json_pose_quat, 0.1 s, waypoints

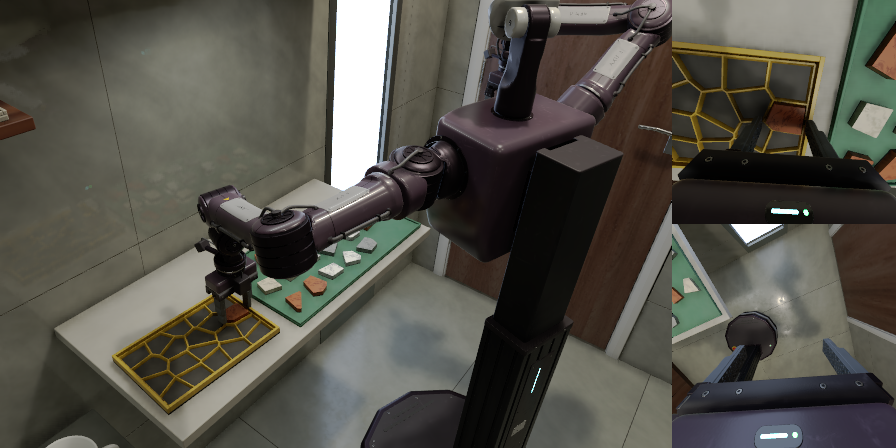R 355 -365 313, 0 0 -100, 0 -100 0, 110. L 306 506 31, -1 0 -100, 26 -97 0, 63. Base. Camera -572 862 908, 67 -48 -56, -56 -82 3
{"right": {"position": [0.355, -0.365, 0.313], "rotation": [0.000, -1.000, 0.000, 0.001], "gripper": 0.110}, "left": {"position": [0.306, 0.506, 0.031], "rotation": [0.001, -0.992, -0.129, 0.002], "gripper": 0.063}, "base": [0.000, 0.000, 0.000]}

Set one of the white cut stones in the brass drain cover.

{"right": {"rotation": [0.001, -1.000, 0.000, 0.000]}, "left": {"position": [0.305, 0.506, 0.038], "rotation": [0.002, -0.992, -0.125, 0.001]}}
